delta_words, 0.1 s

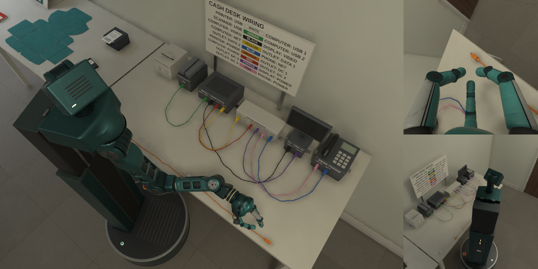R 199 1209 321, 58 67 -46, -52 74 42, 24, tips 0 -20 152, 18 10 152, -17 10 152. Base. Camera 1292, -2 85 53, 100 3 0

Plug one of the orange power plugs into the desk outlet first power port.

R right 4 down 4 near 5 close 1t500500500i500500500m501500499 B500500500
